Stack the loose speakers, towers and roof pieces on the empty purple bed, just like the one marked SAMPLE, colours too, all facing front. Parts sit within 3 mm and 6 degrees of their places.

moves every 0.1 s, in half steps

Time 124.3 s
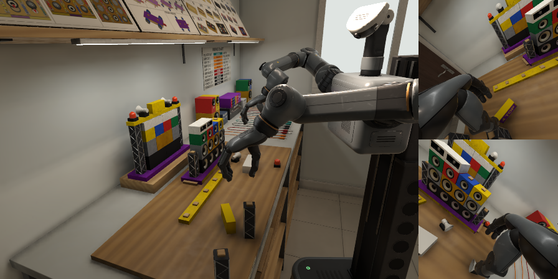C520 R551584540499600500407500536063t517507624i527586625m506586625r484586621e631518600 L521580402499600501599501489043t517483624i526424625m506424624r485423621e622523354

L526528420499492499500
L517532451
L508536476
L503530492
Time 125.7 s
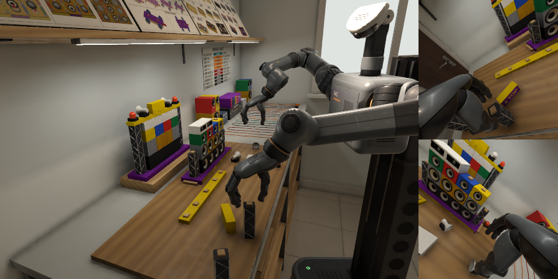C520 R551584540499600500407500536063t517507624i527586625m506586625r484586621e631518600 L525592393500600500600500492043t517483624i526424625m506424624r485423621e630526353

L500540500t500497500i500502500m500503500r500503500
L500538500t500495500i500505500m500505500r501506500
L500530500t500495500
L500516500t500495500i500505500m500505500r501506500
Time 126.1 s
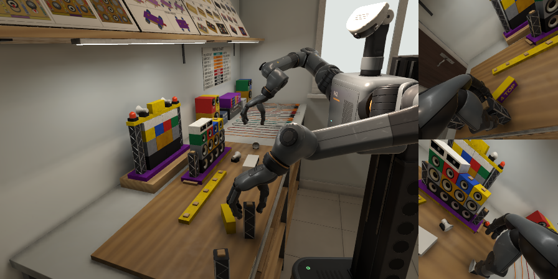C520 R551584540499600500407500536063t517507624i527586625m506586625r484586621e631518600 L524600393499600500600501492035t517479624i526428625m506428624r485428621e627526353

Lt500496500i500505500m500505500r501506500
Lt500496500i500505500m500505500r501506500
L503500500t500496500i500505500m500505500r501506500
Lt500499500i500501500m500500499
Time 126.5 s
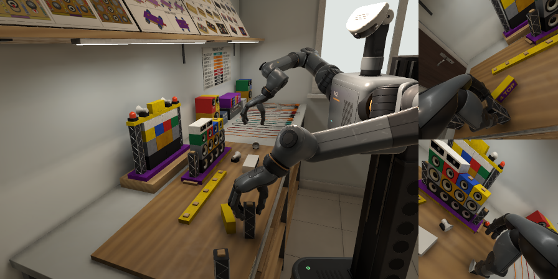C520 R551584540499600500407500536063t517507624i527586625m506586625r484586621e631518600 L524601393499600500600501493027t517476624i525433625m506432625r486435621e627526353

L500500500t501492498i500503499m500501499
Lt501485496i500506498m500503499
L500498500t502481495i499509497m500505499
L500482500t502483495i499510497m500506498
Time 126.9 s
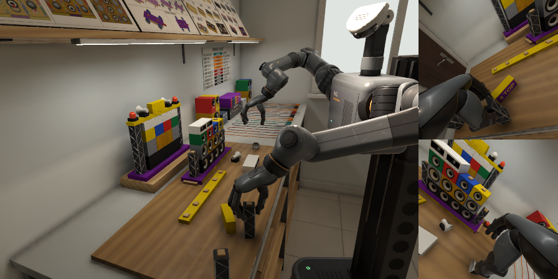C520 R551584540499600500407500536063t517507624i527586625m506586625r484586621e631518600 L524601393499600500600501493025t516474623i525432625m506431625r486437621e627526353

L500462500i499511497m500508498r500501500
L500436500
L500412500m500507498e523508498
L500398500t502483496
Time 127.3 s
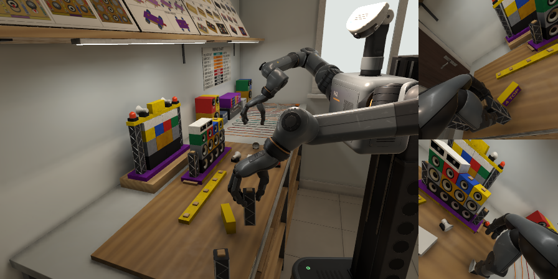C520 R551584540499600500407500536063t517507624i527586625m506586625r484586621e631518600 L524588392499600500600501493025t517474623i525433624m506432625r486438621e631526353

L500394503
L498400507
L497406517500502500500
L495430547500504500500
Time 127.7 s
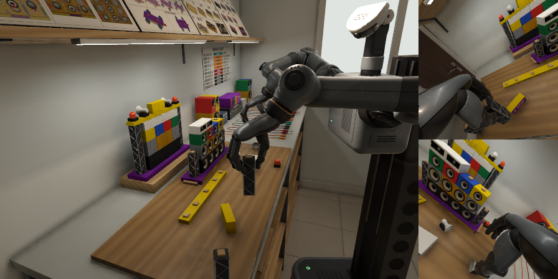C520 R551584540499600500407500536063t517507624i527586625m506586625r484586621e631518600 L524565394498600500600502492025t516474623i525433624m506432625r486438621e631526353

L492456576500504500500
L490474600499506499500
L488482616500508500500
L488486624500508500500
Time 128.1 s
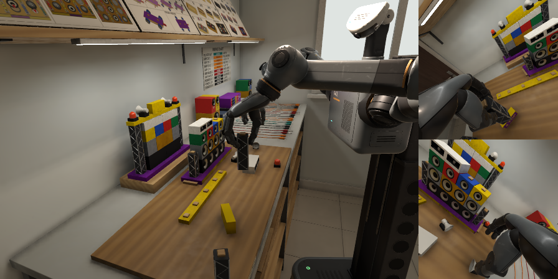C520 R551584540499600500407500536063t517507624i527586625m506586625r484586621e631518600 L522558415499600500599501487025t516474623i525433624m506432625r486438621e619519356

L488488624501508499500e421452536
L490486623501508499500
L490484623501508501500
L490486623501508501500
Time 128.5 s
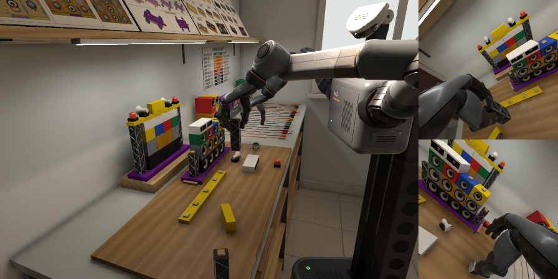C520 R551584540499600500407499536063t517507624i527586625m506586625r484586621e631518600 L520555443499600500598501481025t516474623i525433624m506432625r486438621e601508366

L488486621501508501500e427458572
L490486623501508501500
L490486623501508501500
L490486623500506500500
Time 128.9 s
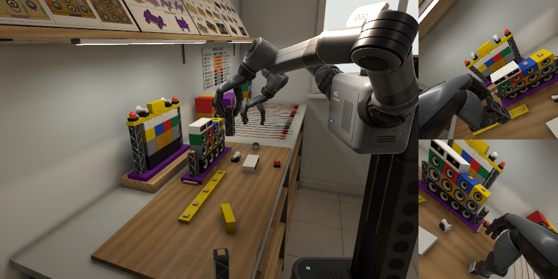C520 R551584540499600500407499536063t517507624i527586625m506586625r484586621e631518600 L518552467499600500597501476025t516474623i525433624m506432625r486438621e585500383

L488486621500506500500e448476596
L488486621501508501500e456480599
L490486623501508501500e463490601
L490486623501508501500e468498605
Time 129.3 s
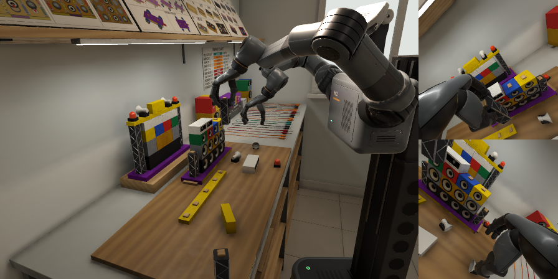C520 R551584540500600500407500536063t517507624i527586625m506586625r484586621e631518600 L515549497500600499596500471025t516474623i525433624m506432625r486438621e575497406

L488484621501508501500e475504607
L487484623501508501500e480510610
L487486620501508501500e489516613
L488488616501508501500e498522612
